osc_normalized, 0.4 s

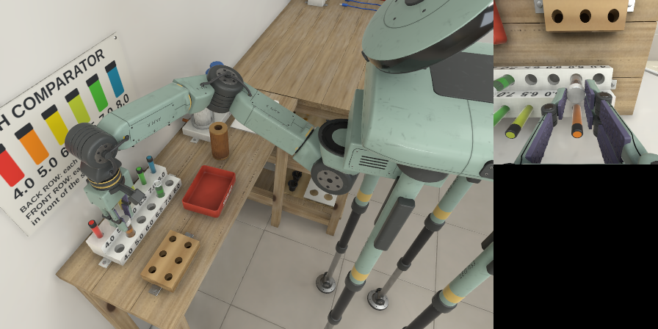R 708 268 102, 6 -1 -100, 14 99 0, 26. Base. Camera 289 616 767, 19 -65 -73, -96 -27 -1

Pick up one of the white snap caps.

[0.001, -0.001, -0.043, 0.000, 0.000, 0.000, 0.99, 0.000, 0.000, 0.000]
